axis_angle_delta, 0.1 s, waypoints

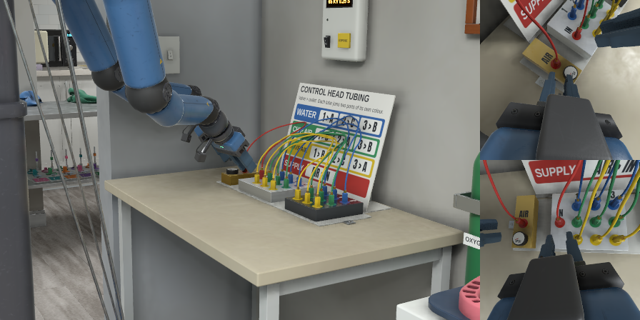R 567 98 78, 66 12 -75, 17 -99 -1, 26. L 588 243 79, 29 -60 -75, -90 -44 0, 21. Base. Camera -380 -1514 466, 49 85 -20, 87 -50 1

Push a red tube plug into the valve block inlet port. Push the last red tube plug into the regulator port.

right position: -3.6 -0.2 3.0; rotation: -1.00 -0.04 -0.01 0.4
left position: -3.6 -0.2 3.0; rotation: -0.03 -1.00 -0.01 0.4
base: 0.0 0.0 0.0
